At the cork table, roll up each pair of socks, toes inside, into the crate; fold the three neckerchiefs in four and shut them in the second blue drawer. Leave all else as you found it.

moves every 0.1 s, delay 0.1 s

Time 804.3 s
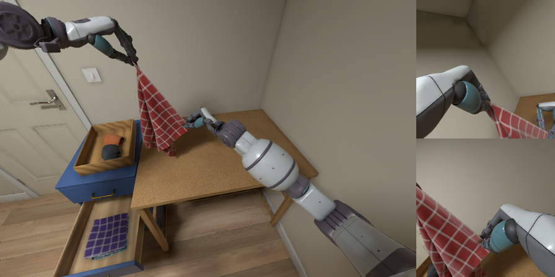C541 R474608403418553522508472596000t519550653i531562655m505561655e600629298 L435535395540578549452563439000t517452654i526439654m506438654e339542264 E488541

R520489508505498491500e522476510 L497509488497489502500
R520489508505498491500e522476509 L497511488497489502500
R521488508505499492500e522475509 L497513488496489502500
R520487508504499492500e520476508 L497511489497490502500
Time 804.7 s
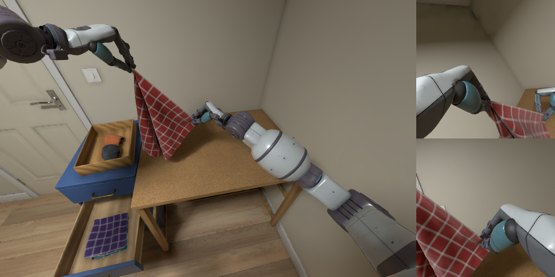C541 R482604406425561524502465594000t519550653i531562655m505561655e609620302 L433539391530580552460559430000t517452654i526439654m506438654e337538258 E488541

R515490506503498494500 L497509491498492502500
R510493504502499496500 L498506494499494501500
R505497502501500498500 L499503497
L499501499499499500500
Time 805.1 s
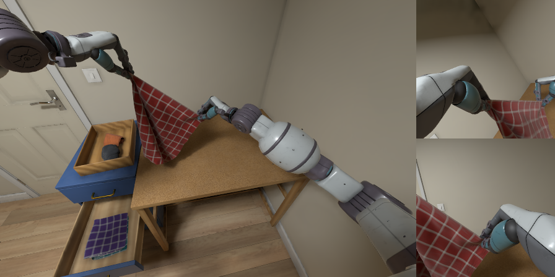C541 R488601409429566526498462592000t519550653i531562655m505561655e616613305 L432543388523582552467557425000t517452654i526439654m506438654e335539256 E488541

hold
hold
hold
hold
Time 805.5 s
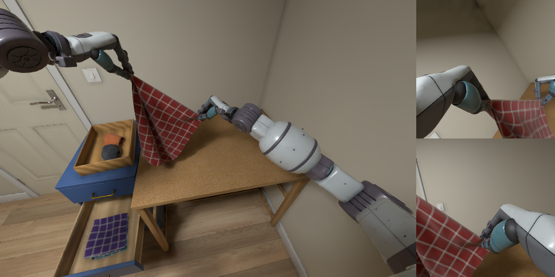C541 R488601408429566526498462592000t519550653i531562655m505561655e616612305 L432543388523582552467557424000t517452654i526439654m506438654e336539256 E488541

Re496506498
Re488516494
Re481525491
Re477528490
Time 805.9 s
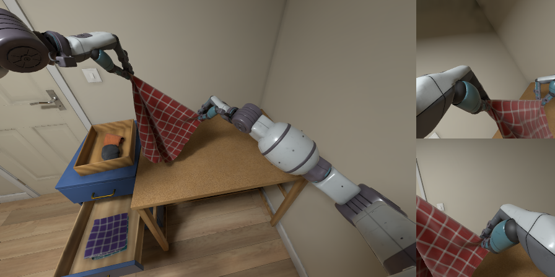C541 R488601409429566526498462592000t519550653i531562655m505561655e614615304 L432543388523582552467557424000t517452654i526439654m506438654e335539256 E488541

Re475529489
Re472528489
Re477521491
R500501500
